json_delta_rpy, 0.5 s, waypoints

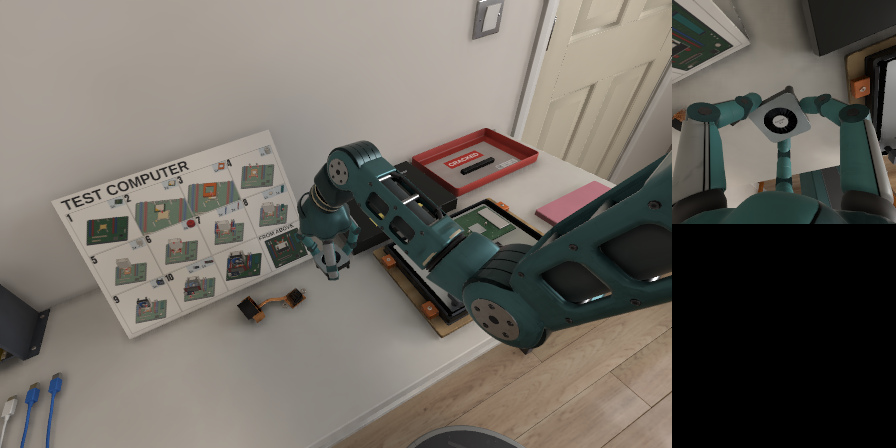R 267 413 70, 0 0 -100, -8 -100 0, 55, tips 0 -39 152, 25 15 150, -35 20 152. Base. Camera -113 183 559, 65 36 -67, 37 -92 -13

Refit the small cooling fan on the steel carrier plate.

{"arm": {"position": {"x": 109.5, "y": -129.1, "z": 13.1}, "rotation": {"roll": 0.3, "pitch": 0.5, "yaw": -6.4}, "grip": 0.27, "thumb": {"thumb_x": 0.0, "thumb_y": 26.5, "thumb_z": -9.8}, "index": {"index_x": -21.0, "index_y": -10.0, "index_z": -9.0}, "middle": {"middle_x": 32.1, "middle_y": -24.0, "middle_z": -17.1}}, "base": {"forward": -0.2, "left": 0.0, "turn_left": 0.0}}
